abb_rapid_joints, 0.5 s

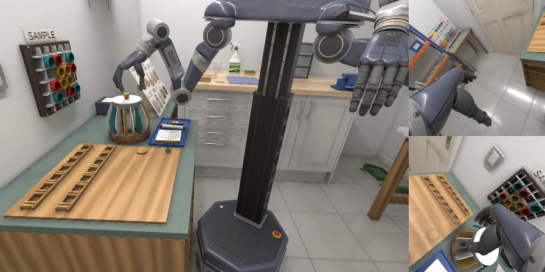R joints 70 35 -36 126 21 -115 17, 368 -411 255, 0 -1 -100, 82 -57 0, 53, tips 15 13 124, 22 81 125, 4 81 125, -12 82 122, -27 84 109. L joints 86 80 -49 127 83 -99 33, 361 312 358, 0 0 -100, -100 0 0, 96, tips 15 12 123, 21 -106 124, 4 -106 125, -13 -107 122, -28 -104 102. Torso joints 651. Base. Camera 931 288 485, -76 -48 -44, -55 83 5
T_ROB_R: MoveAbsJ [70.3,35.2,-35.6,126.1,20.6,-115.0,16.9], vmax, fine, tool0;
T_ROB_R: g_MoveTo 53.1;
T_ROB_R: Set_thumb [14.8,12.7,124.3];
T_ROB_R: Set_index [21.6,80.7,125.2];
T_ROB_R: Set_middle [4.4,81.0,125.1];
T_ROB_R: Set_ring [-12.3,81.5,121.7];
T_ROB_R: Set_little [-27.1,83.8,108.9];
T_ROB_L: MoveAbsJ [86.2,79.6,-49.1,126.8,83.4,-98.8,32.8], vmax, fine, tool0;
T_ROB_L: g_MoveTo 96.0;
T_ROB_L: Set_thumb [15.1,12.0,123.1];
T_ROB_L: Set_index [21.1,-105.7,124.2];
T_ROB_L: Set_middle [4.0,-106.2,125.3];
T_ROB_L: Set_ring [-12.5,-106.9,121.5];
T_ROB_L: Set_little [-28.1,-104.4,102.2];
Set_torso [650.6];
Set_base [0.0,0.0,0.0];

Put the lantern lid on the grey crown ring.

T_ROB_R: MoveAbsJ [68.5,55.7,-61.0,126.7,33.1,-115.3,54.5], vmax, fine, tool0;
T_ROB_R: Set_thumb [14.9,12.8,124.3];
T_ROB_R: Set_index [21.4,80.1,125.1];
T_ROB_R: Set_middle [4.4,80.3,125.0];
T_ROB_R: Set_ring [-12.2,81.8,121.8];
Set_base [0.1,0.1,0.0];
